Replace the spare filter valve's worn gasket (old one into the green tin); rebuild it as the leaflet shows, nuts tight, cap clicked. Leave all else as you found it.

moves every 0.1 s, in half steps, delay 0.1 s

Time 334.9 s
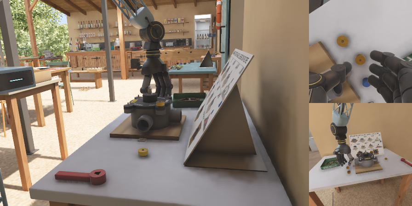C513 R500557509500600500570500571036t500470676i530528678m500529678r470528678e426406474

hold
R497516498
R495532497
R495542497
R498538499
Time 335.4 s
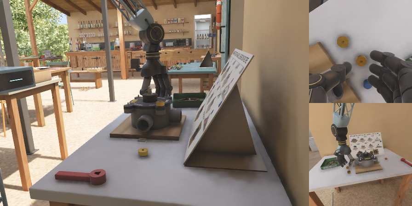C513 R499560509500600500570500571036t500470676i530528678m500529678r470528678e427407474

R500528500
R500520500
R500510500
hold
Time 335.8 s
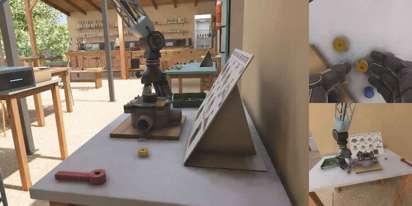C513 R499567509500600500570500571036t500470676i530528678m500529678r470528678e430411475

hold
Rt500502500i500499500m500499500r500498500
Rt500505500i500496500m500495500r500495500
Rt500509500i500492500m500492500r500492500
Rt500505500i500491500m500490500r500495500
Rt500505500i500496500m500495500r500495500
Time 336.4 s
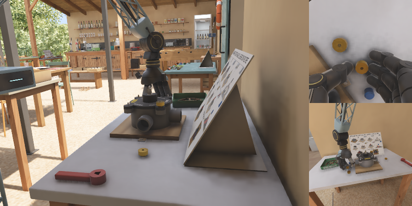C513 R499567509500600500570500571028t500474676i530524678m500525678r470524678e430411475

Rt500501500m500499500r500499500
Rt500504499m500499499
Rt500507497i500499499m500497498r500499499
R500498500t500509497i500498499m500495498r500497499
